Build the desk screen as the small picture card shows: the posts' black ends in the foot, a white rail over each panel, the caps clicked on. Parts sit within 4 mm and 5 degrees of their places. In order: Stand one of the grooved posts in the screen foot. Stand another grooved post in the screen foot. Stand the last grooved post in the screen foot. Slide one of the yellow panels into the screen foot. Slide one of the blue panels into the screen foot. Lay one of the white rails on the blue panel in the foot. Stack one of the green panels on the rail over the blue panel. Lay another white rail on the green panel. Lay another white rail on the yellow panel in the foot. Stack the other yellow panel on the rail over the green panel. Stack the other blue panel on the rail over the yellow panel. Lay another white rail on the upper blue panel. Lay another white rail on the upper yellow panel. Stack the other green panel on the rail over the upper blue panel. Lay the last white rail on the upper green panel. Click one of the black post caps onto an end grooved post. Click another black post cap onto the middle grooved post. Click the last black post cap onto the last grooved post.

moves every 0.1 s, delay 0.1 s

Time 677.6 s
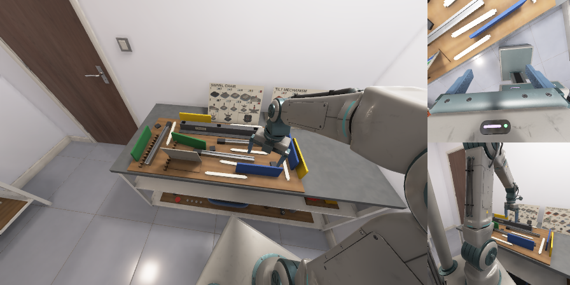C549 R554617330500600500585500447110e557518252 E532549

hold
R500497500
R500491500e500491500
R500482500e500482500
R501475500e500477499
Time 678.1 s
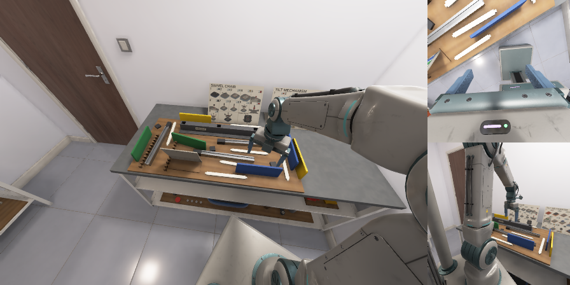C549 R554616330500600500585500447110e557518252 E532549

R501474500e500478498
R500476500e500479499
R500479500e500479500
R500483500e500479502
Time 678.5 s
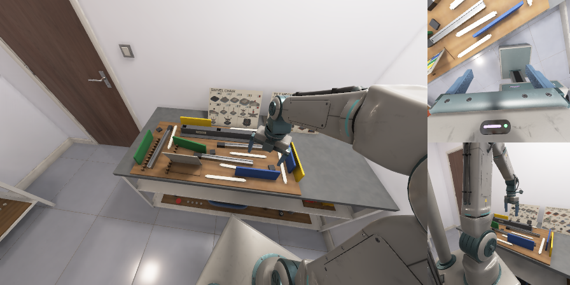C549 R554615330500600500585500447110e557518251 E532549

R500490500e500483503
hold
hold
hold
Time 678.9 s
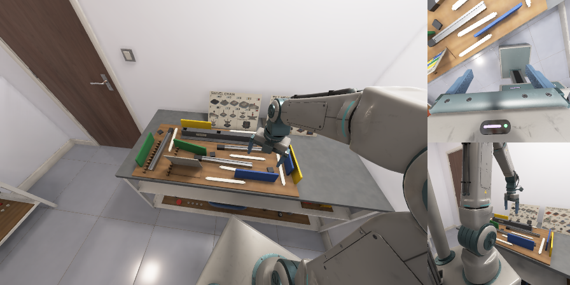C549 R554617330500600500585500447110e557518252 E532549

hold
hold
B496500505
B487500517
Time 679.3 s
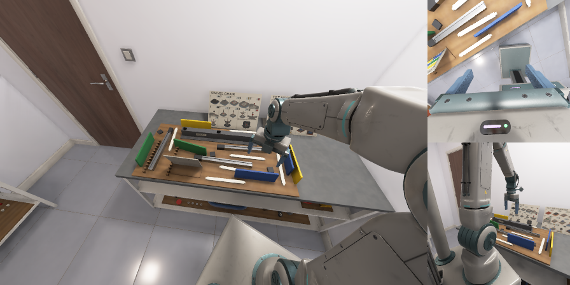C549 R554617330500600500585500447110e556518252 E532549

B475499535
R497499497 B464498552
R497499498 B455497563
B449497569
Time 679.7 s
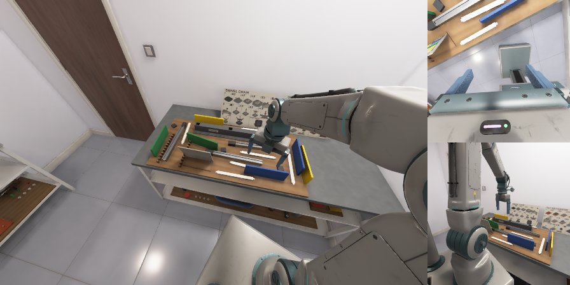C549 R554617330500600500585500447110e557518252 E532549

B445496572
B445496573
B448497569
B455497560
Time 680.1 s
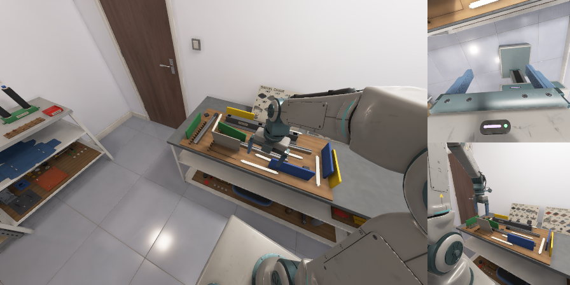C549 R554616330500600500585500447110e557518252 E533549

B463498550
B474499536
B485499518
R503501501 B496499508
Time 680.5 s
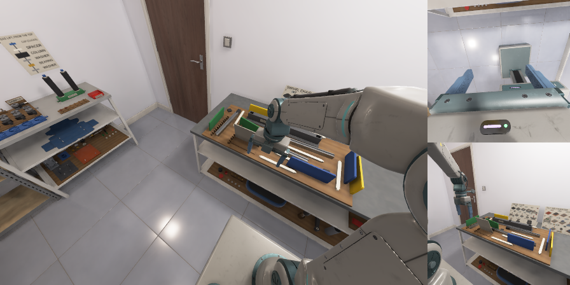C549 R554616330500600500585500447110e557518253 E533549

B502499512
B505500527
B507500545
R498499500 B508500559
